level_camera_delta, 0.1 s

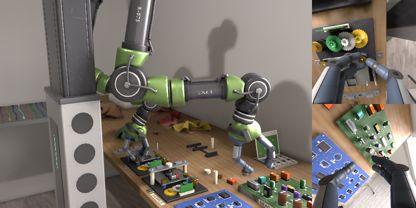R 295 382 845, 41 91 -1, 91 -41 -8, 37, tips 0 -28 145, 12 27 146, -12 26 146. L -88 489 1180, 0 100 1, -97 0 -24, 4, tips 0 13 143, 12 -15 146, -12 -3 142. Base. Camera 1330, 0 22 98, 100 2 0

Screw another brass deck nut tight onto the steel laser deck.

R500500500500500500499t500500500i500500500m500501500 L502500498499498499504t500503500i500498500m500497500 B500500500
